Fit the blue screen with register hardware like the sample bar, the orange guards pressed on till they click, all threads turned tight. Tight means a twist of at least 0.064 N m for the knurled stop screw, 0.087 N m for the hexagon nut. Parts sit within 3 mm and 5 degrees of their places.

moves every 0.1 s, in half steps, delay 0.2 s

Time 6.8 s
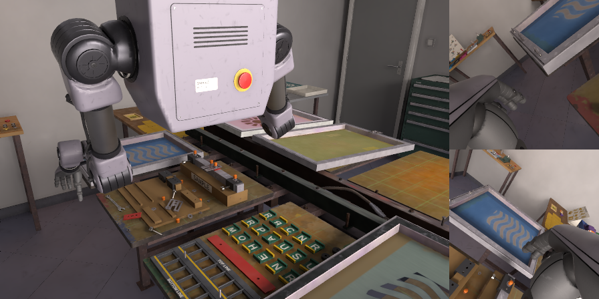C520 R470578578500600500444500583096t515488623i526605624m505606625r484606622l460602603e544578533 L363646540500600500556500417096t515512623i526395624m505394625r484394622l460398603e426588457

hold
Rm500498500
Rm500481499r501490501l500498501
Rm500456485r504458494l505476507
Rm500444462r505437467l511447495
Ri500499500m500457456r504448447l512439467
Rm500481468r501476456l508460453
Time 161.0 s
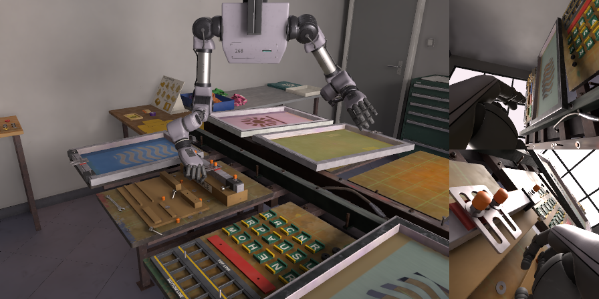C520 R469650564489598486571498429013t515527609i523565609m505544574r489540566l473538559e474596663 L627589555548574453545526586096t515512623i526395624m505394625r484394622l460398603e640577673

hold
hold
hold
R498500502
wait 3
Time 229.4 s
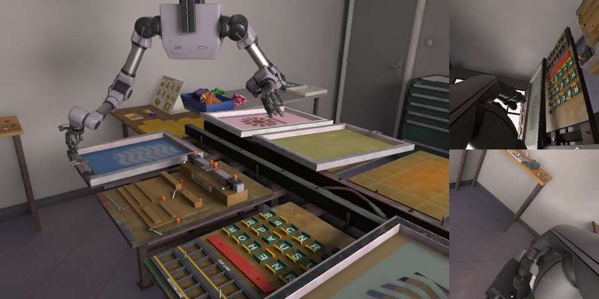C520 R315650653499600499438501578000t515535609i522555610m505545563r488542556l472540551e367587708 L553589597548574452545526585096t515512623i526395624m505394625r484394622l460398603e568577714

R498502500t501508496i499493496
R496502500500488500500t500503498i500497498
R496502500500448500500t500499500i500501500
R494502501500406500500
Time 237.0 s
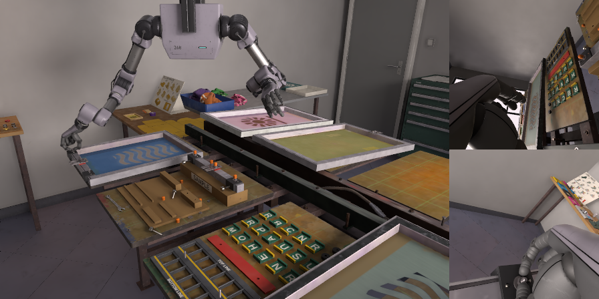C520 R314650653500600501400500500003t515533609i522557610m505545563r488543556l472540551e364584727 L554589597548574452545526585096t515512623i526395624m505394625r484394622l460398603e568577714

R500500496498376498500
R500498496498396498500t500501500i500501500m500499505r500498504l500499503
R500496496496416498500t500502500m500500506r500499505l501498505
R500498498498426498500m500500506r500499505l501498506
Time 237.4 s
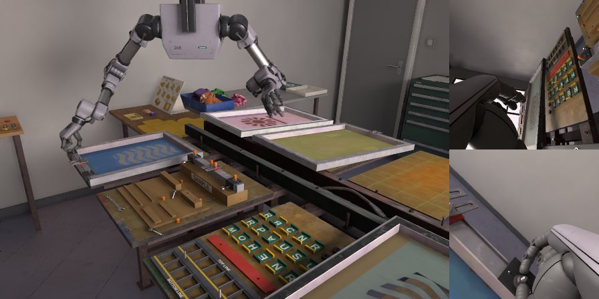C520 R313650653500600501435501424006t515531608i522559610m505545563r488543556l472540551e351569742 L553589597548574452545526585096t515512623i526395624m505394625r484394622l460398603e568577714

R498498498498430500500m500500506r500499506l500499505
R498498498500438500500m500499505
R500500498500440500500m500499504r500499504l500500502
R500500498500442500500
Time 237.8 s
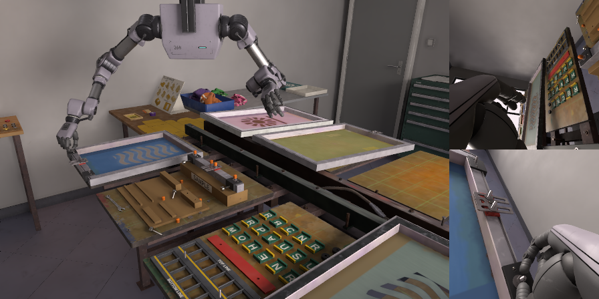C520 R313650652500600500481500402004t515533609i522560610m505544571r489541563l473538558e342559741 L553589597548574452545526585096t515512623i526395624m505394625r484394622l460398603e568577714

R502500498500440500500
R504498498500436498500
R504498496500430498500
R504496496500424498500
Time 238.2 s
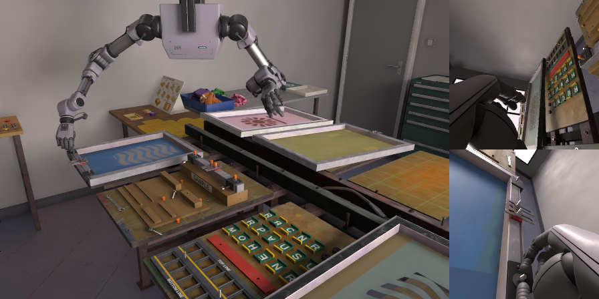C520 R313650652499600500522500403004t515533609i522560610m505543574r489540566l473538559e334552734 L553589597548574452545526585096t515512623i526395624m505394625r484394622l460398603e568577714

R504500498502410498500
R504500498502388500500
R506500499502376500500
R508500501502378500500
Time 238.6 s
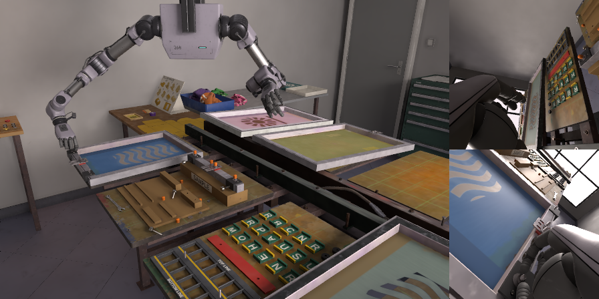C520 R314650652499600500573500431004t515533609i522560610m505543574r489540566l473538559e334557723 L553589597548574452545526585096t515512623i526395624m505394625r484394622l460398603e568577714

R506500503504414498500
R504500500504460498500
hold
hold
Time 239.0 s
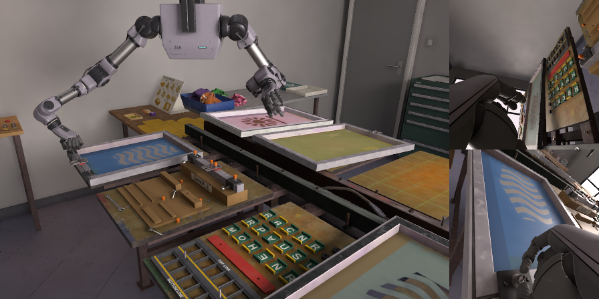C520 R315650651500600499600500495004t515533609i522560610m505543574r489540566l473538559e342567701 L554589597548573452545526585096t515512623i526395624m505394625r484394622l460398603e567577714

R502500502502486500500t500501500i500498500
R502500502502474500500t500504500i499495500
Rt500505500i499495500
R500500500500504500500i499494500
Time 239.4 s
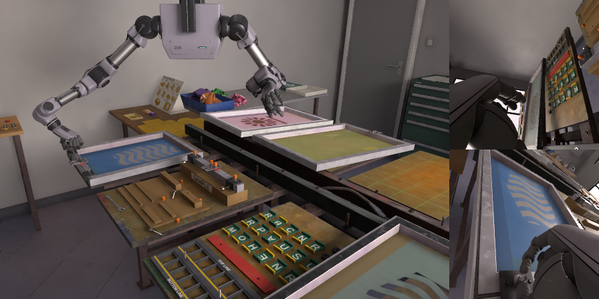C520 R315650652500600500600500502003t515533609i522559610m505543574r489540566l473538559e343568698 L554589597548574452545526585096t515512623i526395624m505394625r484394622l460398603e568577714

R498500502500548502500t500499500i500497500
R496502502500590502500t501502498i500497498
R496502504500612500500t502506496i500494495m500500497r500500497l500500498
R496500502500616498500t502509495i499492494
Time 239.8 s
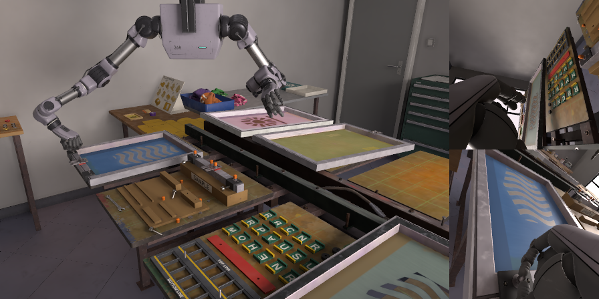C520 R315650651499600500599501486000t515535609i522555611m505543574r489540566l473538559e342568699 L554589597548574452545526585096t515512623i526395624m505394625r484394622l460398603e568577714

R496500502498618498500t501507497m500500497r500500497l500500497
R496502504498614500500t502507497m500500497r500500497
R498500504498594500500m500500497l500500498
R498500502498572500500m500500497r500500497l500500498
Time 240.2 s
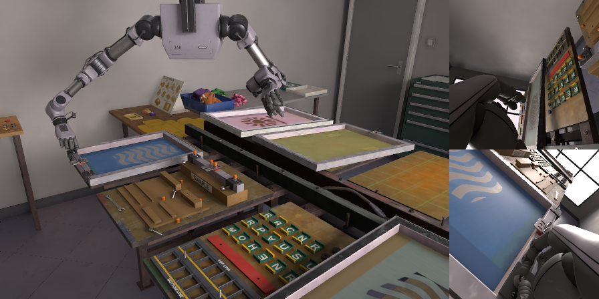C520 R314650652500600501558501418000t515536608i522555609m505543571r489540563l473538557e335557723 L554589597548574452545526585096t515512623i526395624m505394625r484394622l460398603e568577714

R500502502498560500500
R500502502498556500500m500500497r500501497l500501498
R500502502498558500500
R502500502498558500500m500500497r500501498l500501498
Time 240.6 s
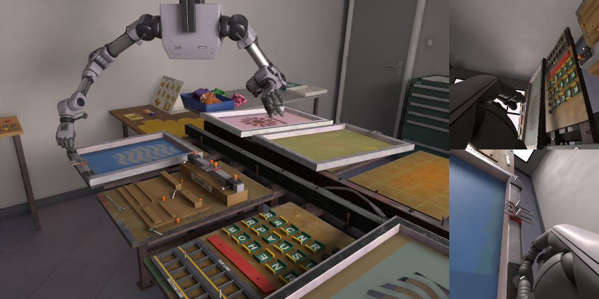C520 R313650652500600501510501401000t515536608i522555609m505543567r489540559l473538554e334552734 L553589597548574452545526585096t515512623i526395624m505394625r484394622l460398603e568577714

R502500500498560500500
R502502500498560502500m500501498r500501498l500501498
R502502500500574502500
R504502502500590500500
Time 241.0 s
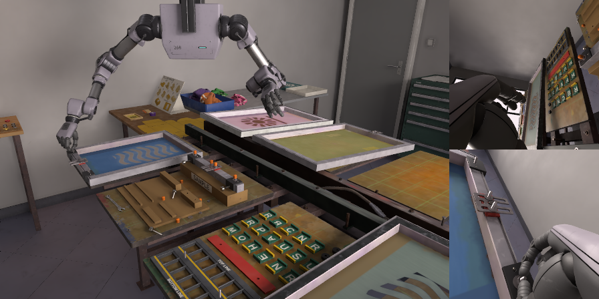C520 R313650653501600501470501405000t515536608i522555609m505543564r488541557l473539552e341558741 L553589597548574452545526585096t515512623i526395624m505394625r484394622l460398603e568577714

R504502502498602500500
R504502502498610502500
R504502502500614502500
R504502500500618500500
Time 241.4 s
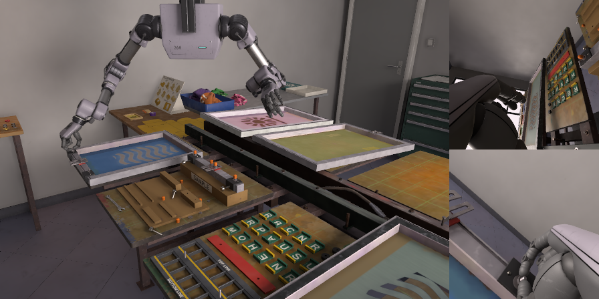C520 R313650653501600500419501442000t515536608i522555609m505544563r488542556l472540551e351569742 L553589597548574452545526585096t515512623i526395624m505394625r484394622l460398603e568577714

R506502501500618500500
R506502501502616500500
R506502501502618500500
R506502499502616500500
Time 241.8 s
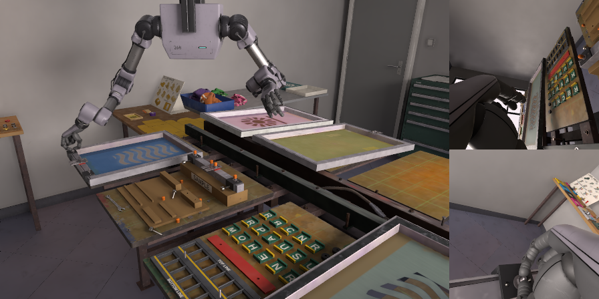C520 R314650654500600499402500520000t515536608i522555609m505544563r488542556l472540551e363583729 L554589597548574452545526585096t515512623i526395624m505394625r484394622l460398603e568577714

R506502499502588500500
R504500498502546500500
hold
Rt502506497i500493496m500501499r500501500l500501500
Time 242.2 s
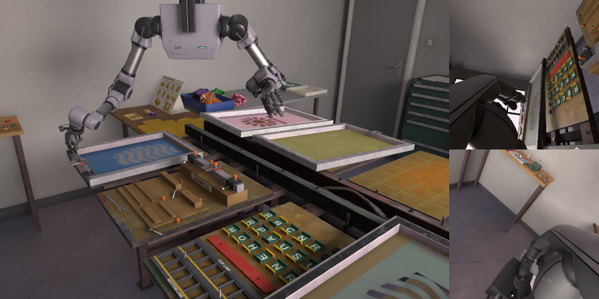C520 R315650653499600499437500578000t515536608i522555609m505544563r488542556l472540551e367587708 L553589597548574452545526585096t515512623i526395624m505394625r484394622l460398603e568577714

Rt501503499i500496498
R500502500500498498500t501502499i500498499
R498502502500496498500t499500500i500500499m500499501r500499500l500499500
R496502502500466500500t500499500i500501500
R494502501500422500500t500499500
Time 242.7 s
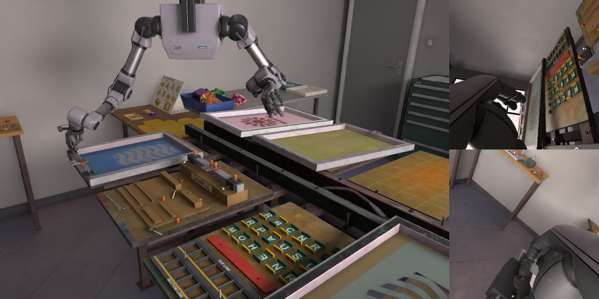C520 R315650654500600500438500578000t515536608i522555609m505545562r488543556l472540551e366587706 L554589597548574452545526585096t515512623i526395624m505394625r484394622l460398603e568577714

R496502504500390500500t500499500i500502501
R496500502500378500500t500498500i500502500
R496500502498378502500t500498500i500502500
R496500498498376500500
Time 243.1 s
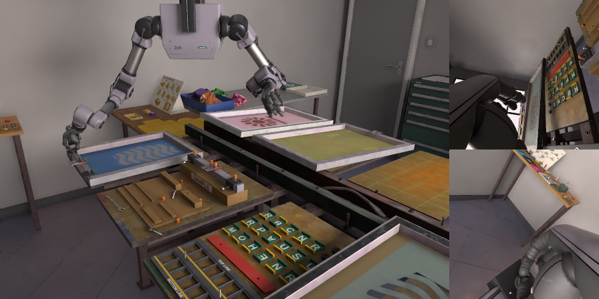C520 R314650653501600500410501543001t515534608i522556609m505544563r488542556l472539551e366586718 L554589597548574452545526585096t515512623i526395624m505394625r484394622l460398603e568577714

R496498498498378500500i500502500m500500502r500500502l500500501
R498498496498378500500t500501500m500499505r500499505l500499504
R500498496498386498500m500499507r500499505l501498505
R500498496498404498500m500499507r500499506l500498505
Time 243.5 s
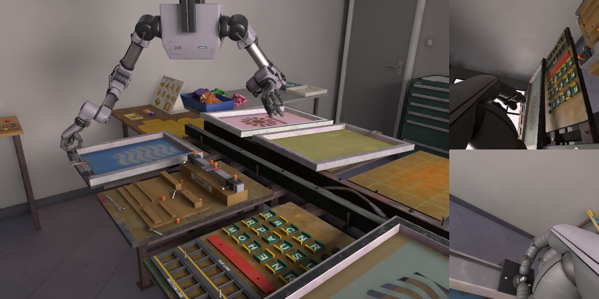C520 R313650653500600501408500461004t515532608i522558609m505544564r488542556l472539551e357575738 L554589597548574452545526585096t515512623i526395624m505394625r484394622l460398603e568577714

R499496494496416498500i500501500m500500505r500499505l500499504
R498498498498424500500m500501503r500499504l500500503
R498498498498434500500m500501502r500500503
R500500498500440500500
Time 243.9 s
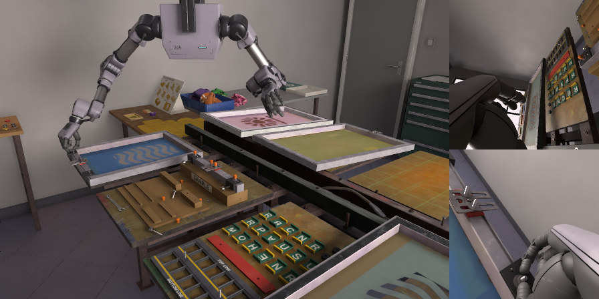C520 R313650653500600501457501410003t515533608i522559609m505543572r489540563l473537557e345562742 L554589597548574452545526585096t515512623i526395624m505394625r484394622l460398603e568577714

R500500498500444500500m500500501l500500501
R500500498500442498500
R502498498500438498500
R504496496500436498500
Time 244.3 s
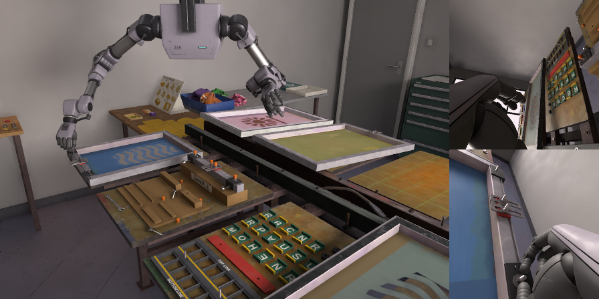C520 R313650652500600500499500400004t515533608i522560609m505544574r489540566l473537559e337554737 L554589597548574452545526585096t515512623i526395624m505394625r484394622l460398603e568577714

R504498496500436500500
R504500498500422500500
R504500498502400500500
R504498498502382498500
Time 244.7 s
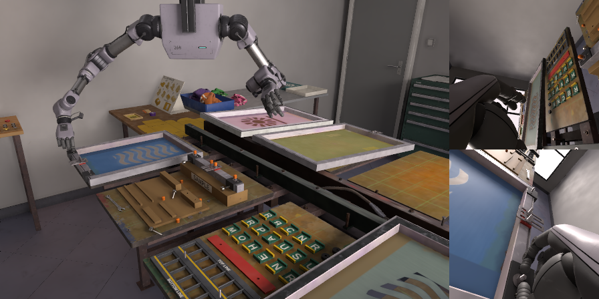C520 R313650652499600500542500409004t515533608i522560609m505544574r489540566l473537560e333553729 L554589597548574452545526585096t515512623i526395624m505394625r484394622l460398603e568577714

R506500499502378498500
R506500501502376500500
R506502503504380500500
R504500502504410500500
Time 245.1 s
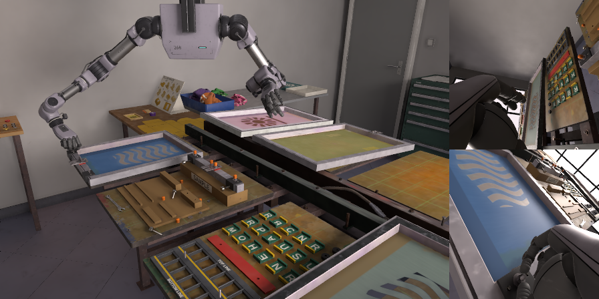C520 R314650652500600499593500464004t515533608i522560609m505544574r489540566l473537560e339564709 L553589597548574452545526585096t515512623i526395624m505394625r484394622l460398603e567577714

R504498500504454500500
hold
hold
R500500500502502500500
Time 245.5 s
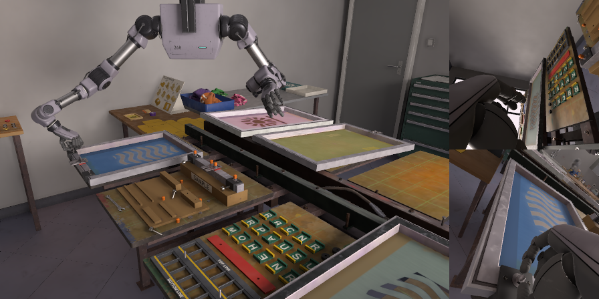C520 R315650652501600499597500525004t515533608i522560609m505544574r489540566l473537560e346569691 L554589597548574452545526585096t515512623i526395624m505394625r484394622l460398603e568577714

R500500500502512500500t501503500i500497500
R500500502500520500500t500504500i499495500
R500500502500518500500
R498500502500518500500t500500501i500495500
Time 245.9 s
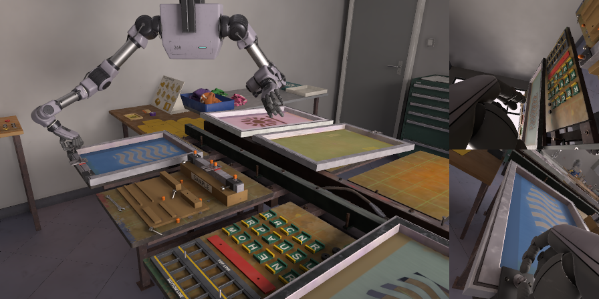C520 R315650652500600500597500522003t515534608i522560609m505544574r489540566l473537560e346569691 L554589597548574452545526585096t515512623i526395624m505394625r484394622l460398603e568577714

R500502498500552500500t500498500i499495500
R498502500500590502500t501500499i500499499
R494502503500612500500t501504498i500497497m500500498r500500498l500500498
R494500501498618500500t501505498m500500497r500500497
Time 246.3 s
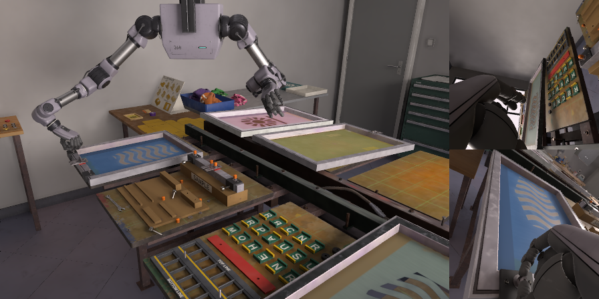C520 R315650652500600500600500501000t515535608i522555610m505544574r489540566l473537560e343568697 L554589597548574452545526585096t515512623i526395624m505394625r484394622l460398603e568577714

R494500501498622500500t501506498i499494497m500500497l500500497
R496500502498618500500t501506498i500492496m500500497r500500497
R496500502498594500500t501507498m500500497r500500497l500500498
R498502504498574500500i499491495m500500497l500500498
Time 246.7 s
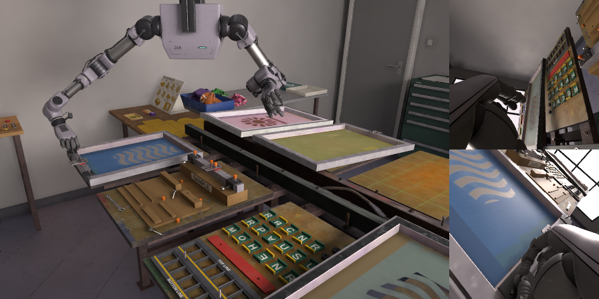C520 R314650652499600501570502428000t515536608i522556610m505544572r489540563l473537558e335558722 L554589597548574452545526585096t515512623i526395624m505394625r484394622l460398603e568577714

R498502504498560500500t502508497m500500497r500500497l500500498
R498502504498558500500
R500502504500558502500m500500497r500501497l500501498
R500502504500558502500
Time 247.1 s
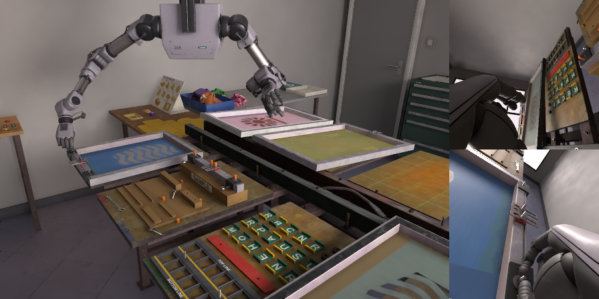C520 R313650652500600501520501402000t514536608i522555609m505544568r489540560l473537555e334551733 L554589597548574452545526585096t515512623i526395624m505394625r484394622l460398603e568577714

R500502502498558502500m500500497r500501498l500501498
R500502502498558502500
R502502502500568500500
R502502502500580500500t503508496m500501499r500501499l500501499
